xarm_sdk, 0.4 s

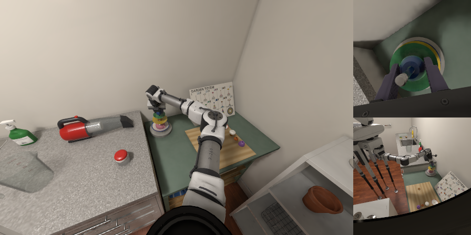R 873 299 185, 42 10 -90, 23 -97 0, 40. Base. Head 14 40. Camera 253 20 696, 74 18 -65, 23 -97 0
arm.set_servo_cartesian([872.6, 298.7, 185.2, -179.7, -25.7, 13.1])
arm.set_gripper_position(309)
base.move(0.0, 0.0, 0.0)
head.move(13.5, 40.3)

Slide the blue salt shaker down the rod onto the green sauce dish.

arm.set_servo_cartesian([872.6, 299.0, 168.7, -179.7, -25.8, 13.1])
arm.set_gripper_position(6)
